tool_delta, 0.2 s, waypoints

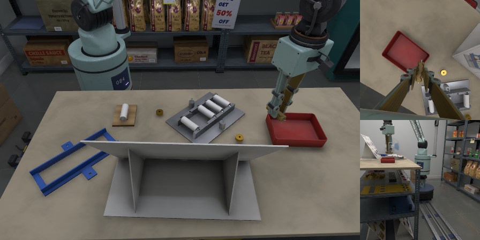R 324 535 588, -2 100 1, -89 -1 -46, 23. Base. Camera 1495, 0 71 70, 100 -1 0

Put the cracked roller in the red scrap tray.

R529459503502502507494 B500500500
